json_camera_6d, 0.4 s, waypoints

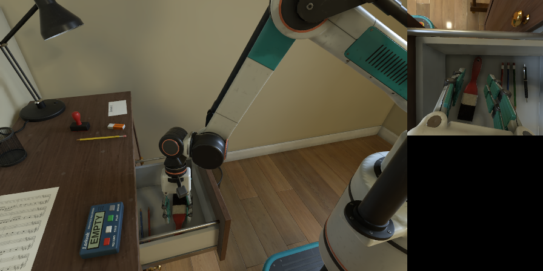R -82 252 733, 0 93 38, -100 2 -5, 53. Camera 1317, 2 -80 -60
{"arm": {"position": [-0.082, 0.252, 0.733], "rotation": [0.057, 0.375, -0.925, -0.998, 0.018, -0.054], "gripper": 0.053}}

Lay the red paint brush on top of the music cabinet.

{"arm": {"position": [-0.084, 0.306, 0.776], "rotation": [0.048, 0.375, -0.926, -0.999, 0.015, -0.046], "gripper": 0.049}}
